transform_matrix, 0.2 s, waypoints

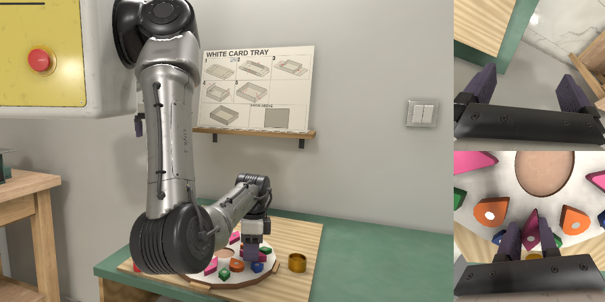R 172 -402 894, 0 0 -100, 100 1 0, 29. L 442 -76 1166, 0 0 -100, 0 100 0, 94. Base. Camera -552 -378 1290, 98 6 -18, 6 -100 1
right matrix: -0.010 1.000 0.003 0.172 1.000 0.010 0.002 -0.402 0.002 0.003 -1.000 0.894; gripper: 0.029
left matrix: -1.000 0.000 0.000 0.442 0.000 1.000 0.000 -0.076 0.000 0.000 -1.000 1.166; gripper: 0.094
base: 0.000 0.000 0.000

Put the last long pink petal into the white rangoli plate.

right matrix: -0.010 1.000 0.004 0.172 1.000 0.010 0.001 -0.402 0.001 0.004 -1.000 0.890; gripper: 0.000
